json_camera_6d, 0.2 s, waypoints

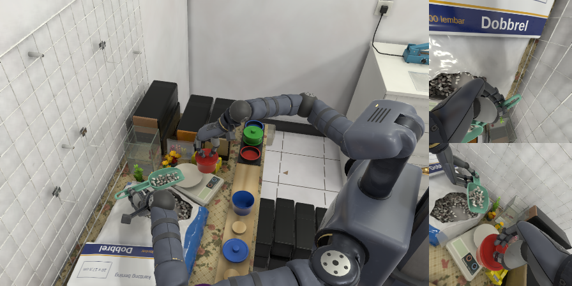R -27 38 1264, -3 74 67, -99 -13 9, 13, tips 15 33 124, 24 59 125, 6 63 126, -10 43 56, -22 42 51. L -275 165 1148, -61 -47 64, -2 -80 -60, 0, tips 15 -39 124, 21 -53 125, 4 -51 126, -12 -50 119, -28 -48 109. Base. Camera 1044, 3 -74 -67
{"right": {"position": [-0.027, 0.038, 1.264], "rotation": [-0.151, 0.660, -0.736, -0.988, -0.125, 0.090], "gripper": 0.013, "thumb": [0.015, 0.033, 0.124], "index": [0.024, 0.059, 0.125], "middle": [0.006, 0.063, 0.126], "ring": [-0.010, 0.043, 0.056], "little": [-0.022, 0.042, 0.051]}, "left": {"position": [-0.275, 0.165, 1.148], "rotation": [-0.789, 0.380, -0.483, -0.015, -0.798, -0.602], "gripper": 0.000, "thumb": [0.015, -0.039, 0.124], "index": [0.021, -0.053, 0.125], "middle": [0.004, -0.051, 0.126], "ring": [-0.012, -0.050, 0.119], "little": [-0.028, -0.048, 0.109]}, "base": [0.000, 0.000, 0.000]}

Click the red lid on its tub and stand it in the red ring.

{"right": {"position": [0.029, 0.036, 1.264], "rotation": [-0.199, 0.655, -0.729, -0.980, -0.155, 0.127], "gripper": 0.000, "thumb": [0.017, 0.051, 0.118], "index": [0.022, 0.051, 0.122], "middle": [0.006, 0.052, 0.121], "ring": [-0.010, 0.043, 0.056], "little": [-0.021, 0.042, 0.051]}, "left": {"position": [-0.275, 0.164, 1.148], "rotation": [-0.789, 0.382, -0.482, -0.018, -0.797, -0.604], "gripper": 0.000, "thumb": [0.021, -0.067, 0.111], "index": [0.020, -0.037, 0.118], "middle": [0.005, -0.043, 0.121], "ring": [-0.011, -0.048, 0.118], "little": [-0.027, -0.045, 0.108]}, "base": [0.000, 0.000, 0.000]}
